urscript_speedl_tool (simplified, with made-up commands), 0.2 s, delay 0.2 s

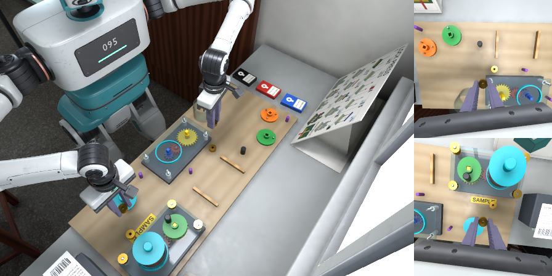R -239 807 317, 0 100 -1, -63 0 -78, 26. L 23 800 620, 1 100 0, -48 0 -87, 24. Base. Camera 909, 0 82 57, 100 0 0

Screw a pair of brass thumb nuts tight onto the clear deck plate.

right: speedl(in_tool([-0.060, -0.168, -0.033, 0.02, 0.04, -0.75]), a=5)
right: rq_move(229)
left: speedl(in_tool([-0.025, 0.032, 0.045, 0.00, 0.00, -0.27]), a=5)
left: rq_move(229)
set_base([0.000, 0.000, 0.00])
